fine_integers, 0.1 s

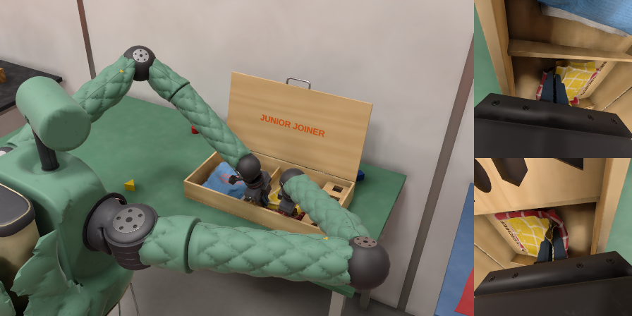R 692 -383 48, 36 18 -91, -93 -3 -37, 5. L 688 -287 48, 37 -15 -92, 93 3 37, 3. Base. Camera -533 -919 1172, 70 43 -56, 52 -85 0
69210,-38326,4831,-20025,18723,-1994,451,68807,-28696,4805,19463,19453,2218,252,0,0,0

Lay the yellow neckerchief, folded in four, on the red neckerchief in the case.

69220,-38370,4846,-20028,18731,-2008,2564,68802,-28643,4814,19467,19466,2256,2553,-1,-2,-4
